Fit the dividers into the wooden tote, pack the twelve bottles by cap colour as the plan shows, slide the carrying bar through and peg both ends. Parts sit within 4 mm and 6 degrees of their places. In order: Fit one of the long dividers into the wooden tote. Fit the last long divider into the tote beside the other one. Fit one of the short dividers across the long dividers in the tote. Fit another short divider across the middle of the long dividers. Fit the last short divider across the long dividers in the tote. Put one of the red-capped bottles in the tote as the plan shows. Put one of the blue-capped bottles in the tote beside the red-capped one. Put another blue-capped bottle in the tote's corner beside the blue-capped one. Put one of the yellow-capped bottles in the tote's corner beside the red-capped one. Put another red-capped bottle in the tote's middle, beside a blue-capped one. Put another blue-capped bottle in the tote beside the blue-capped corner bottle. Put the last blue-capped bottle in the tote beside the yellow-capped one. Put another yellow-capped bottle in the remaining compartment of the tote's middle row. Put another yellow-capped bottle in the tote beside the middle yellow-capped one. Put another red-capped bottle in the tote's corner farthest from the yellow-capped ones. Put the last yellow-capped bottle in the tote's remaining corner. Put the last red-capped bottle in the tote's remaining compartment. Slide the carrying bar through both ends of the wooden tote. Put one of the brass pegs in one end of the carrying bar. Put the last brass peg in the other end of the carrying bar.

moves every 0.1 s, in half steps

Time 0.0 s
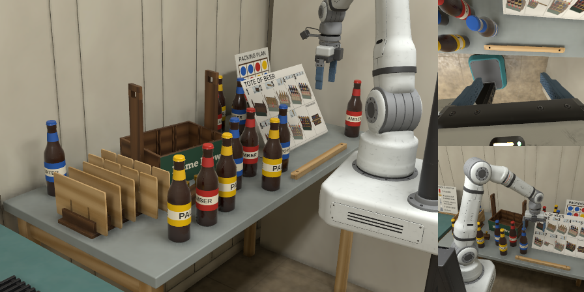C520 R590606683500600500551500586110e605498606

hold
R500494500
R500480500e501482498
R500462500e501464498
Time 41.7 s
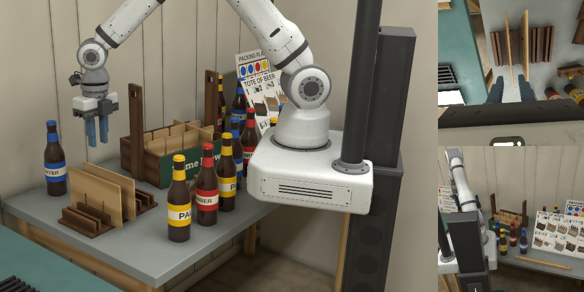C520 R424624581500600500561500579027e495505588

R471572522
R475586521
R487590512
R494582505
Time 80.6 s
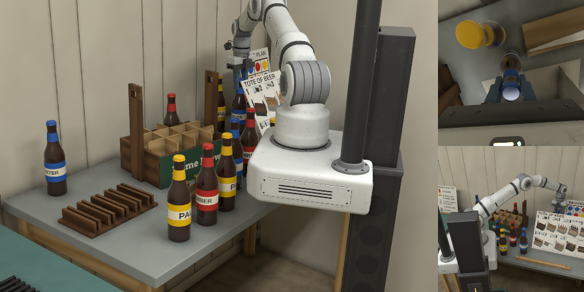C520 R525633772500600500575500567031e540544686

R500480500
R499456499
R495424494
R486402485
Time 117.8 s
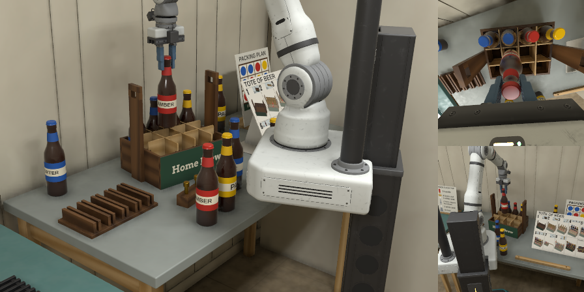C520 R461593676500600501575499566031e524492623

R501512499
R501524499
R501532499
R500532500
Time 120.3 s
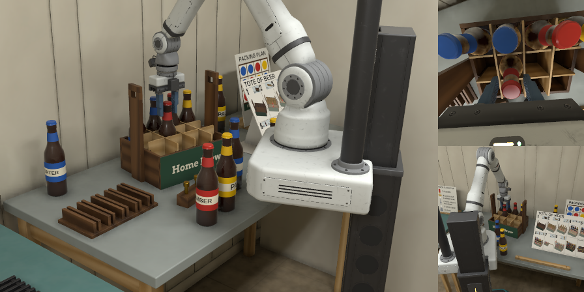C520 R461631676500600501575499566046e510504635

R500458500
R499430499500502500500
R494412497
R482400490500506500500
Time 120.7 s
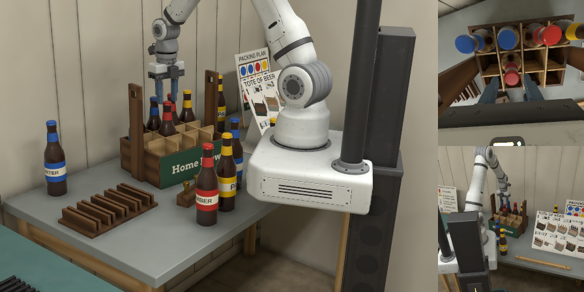C520 R461618675500600501575499566046e515499630

R468402481500510500503
R449412469499512499500
R433426458499512499505
R419444450500514500500
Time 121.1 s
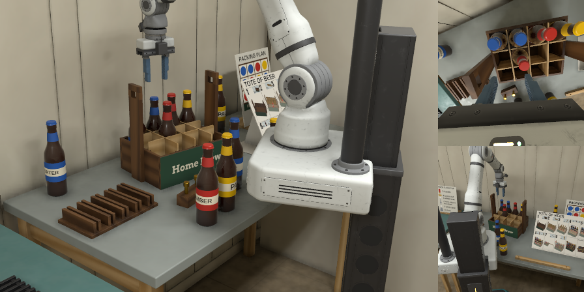C520 R451600670500600501580499560051e517496623

R414456447500514500500
R408468444499514501500
R405476443499516501505
R407482442499516501500
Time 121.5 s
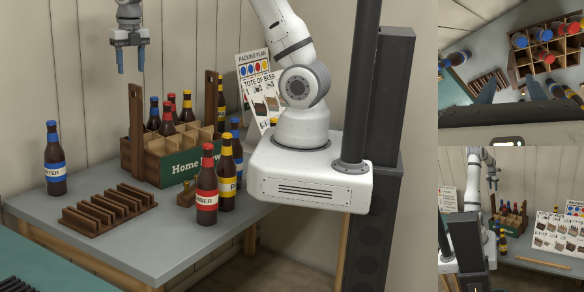C520 R433592658500600501586499551056e509499619

R406488441500516500500
R406496441500516500500
R406504441499516501500
R407510442499516501500
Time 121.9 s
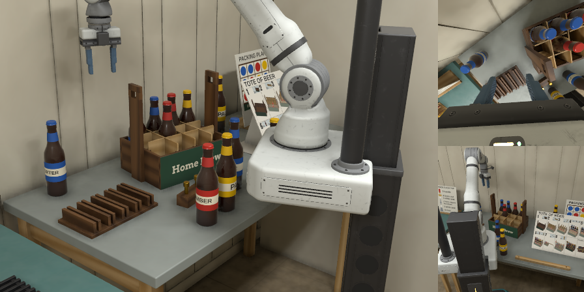C520 R416591648501600501591499542056e497506616

R407514442499516501500
R407524442500516500500
R408534444501516501500
R417548447500514503500
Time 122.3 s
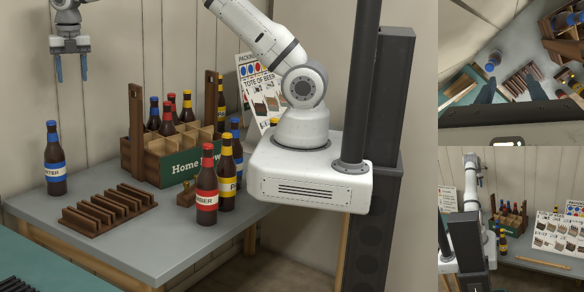C520 R394596635501600500595499530056e482519613

R426560454499512501500
R443572466499510501500
R460576475501508501500
R479564487501506501500
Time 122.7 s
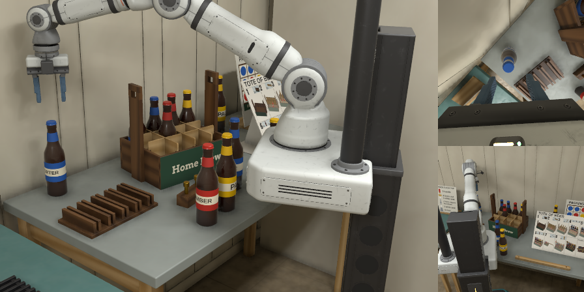C520 R382610627501600500597499522056e471534610

R493546496499504501500
R500524500499502501500
hold
hold
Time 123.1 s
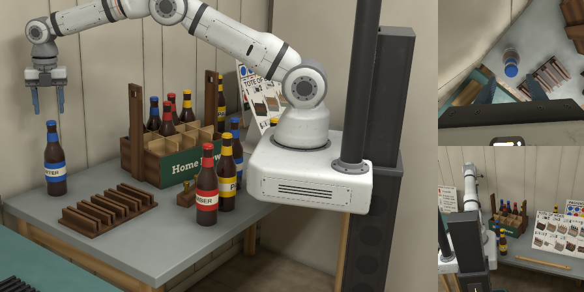C520 R381616626500600500598500520056e470537610

R500498500
R499504501
R500522506
R501540507
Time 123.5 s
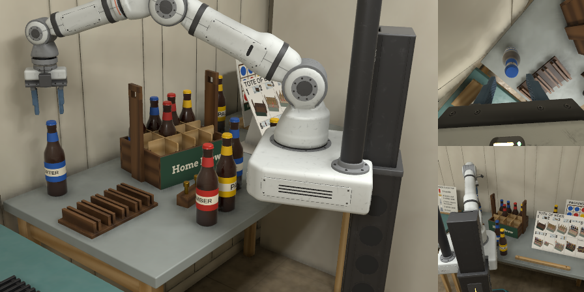C520 R381617626500600500598500521056e469538611

R501556507
R501562504
R501558501
R500546500
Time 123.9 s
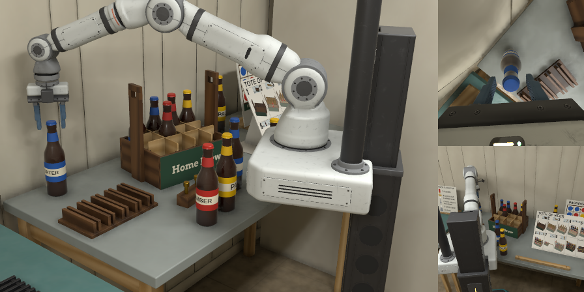C520 R381629628500600500598500521056e467542611

R501526499
R500510500
hold
R501498501500502500460
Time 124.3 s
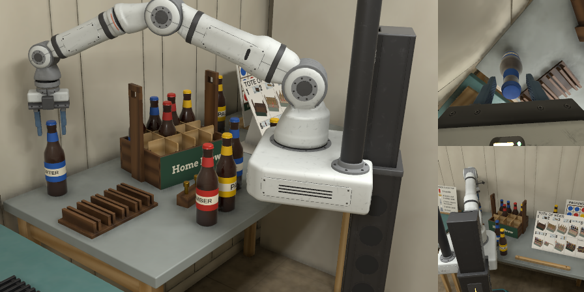C520 R381633628500600500598500521056e467544611

R500498500500502500460
R501498499500500500460
R501500499500498500460
R500500500500500500464
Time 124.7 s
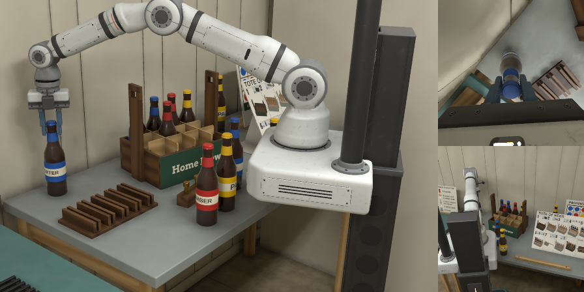C520 R381633628500600500598500520031e467543611

hold
hold
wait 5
R500480500
R501456501500502500500
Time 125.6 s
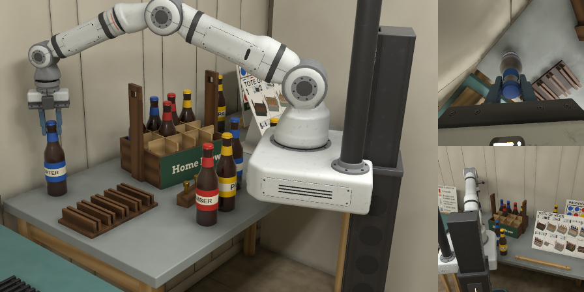C520 R381632628501600500598499520031e467543611

R501422501501508501500
R506396503501514501500
R511384506500518503500
R517382509499520501500
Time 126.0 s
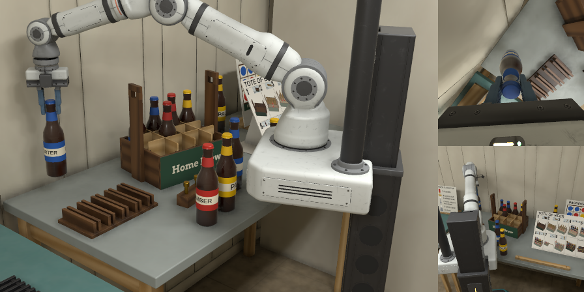C520 R382614628500600500599500511031e471535611

R524382513500522500500
R529382516500524500500
R536386521501526501500
R546388525501528501500
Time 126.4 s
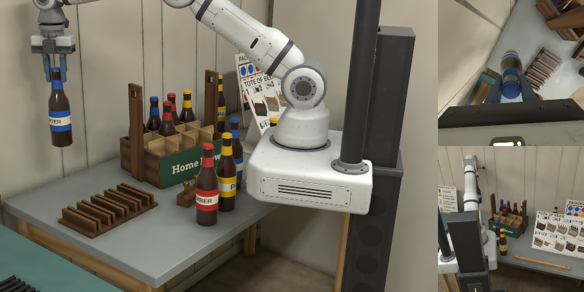C520 R387591632500600500600500495031e478524612

R554392528501528501500
R559398530499528501500
R565404534499530501500
R570410539500530500500
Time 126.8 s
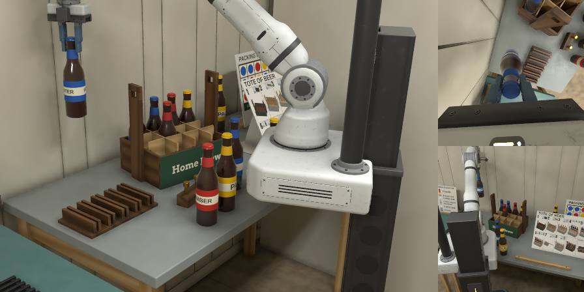C520 R399571638500600499597500474031e489512614

R577416543503530500500
R582422543500530500500
R586430545500530500500
R591436549500528500500
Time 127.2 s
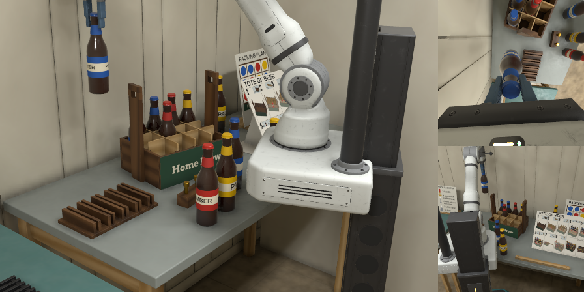C520 R413557645500600500590500456031e503501615

R593446552500528500500
R596456552500526500500
R599474552500524500500
R595492551501522501500
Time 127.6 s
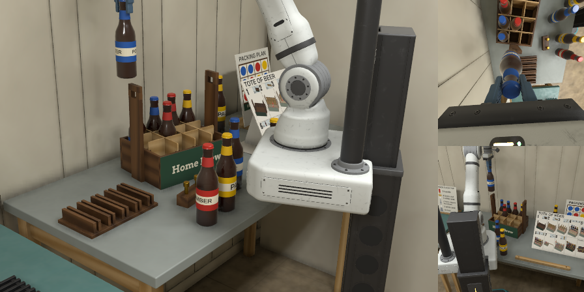C520 R435548657500600500579500438031e518493615

R577524540500520500500
R554556528501518499500
R528588515500518497500
R513604507499516499500
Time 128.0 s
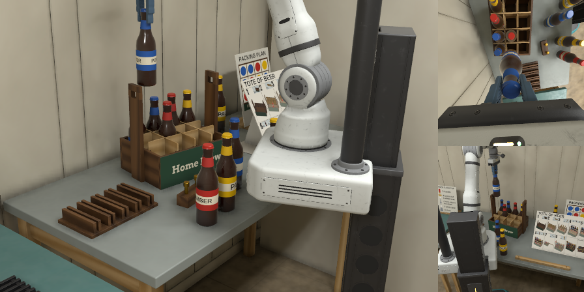C520 R447556664499600501571501429031e526490615

R506612500
R503612500
R501606499
R501594499
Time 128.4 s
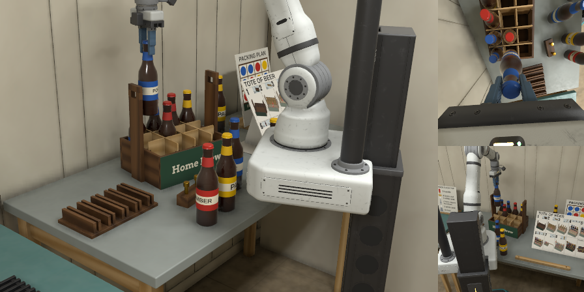C520 R448582664499600500567500425031e522492618

R503572497
R501548499
R501522499
hold
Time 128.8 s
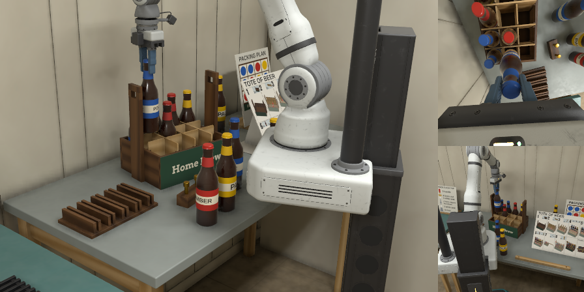C520 R448594664500600500567500425031e518494620

hold
hold
hold
hold
R501510501
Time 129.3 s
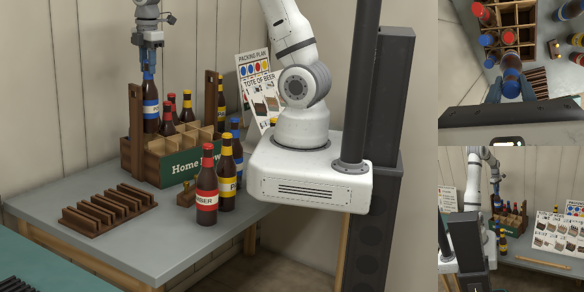C520 R448594664500600500567500425031e518494620

R500526500
R500534500
R500532500
R503532500
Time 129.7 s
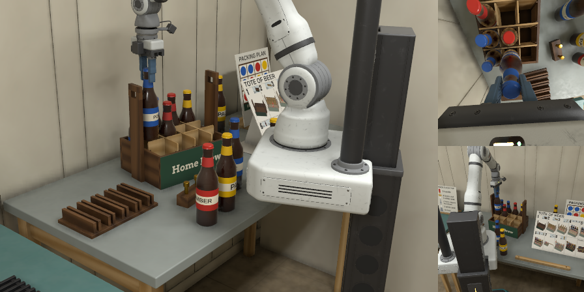C520 R448601664500600500567500425031e516496621

R503538500
R501552499
R501566499
R501574499
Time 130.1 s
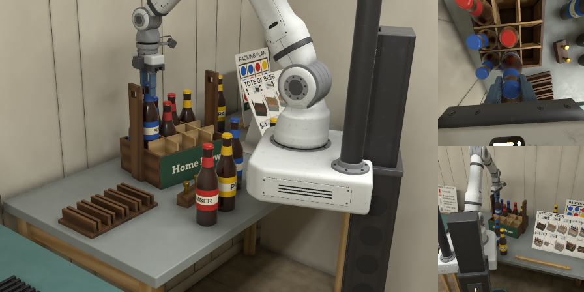C520 R448614664500600500567500425031e512499624

R501574499
R501568499
R501558499
R503544500
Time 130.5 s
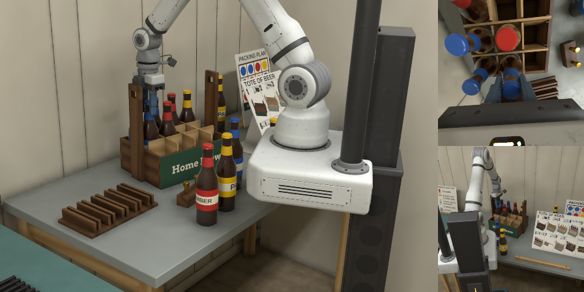C520 R447627664500600500567500425031e505504628

R503528500
R501512499
hold
hold
hold
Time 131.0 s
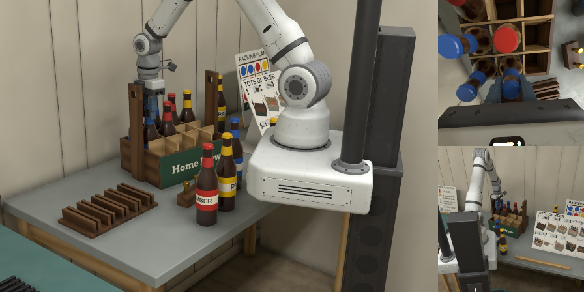C520 R448630664500600500567500425031e503506629

R500504500500502500515
hold
R500504500500500500500
hold
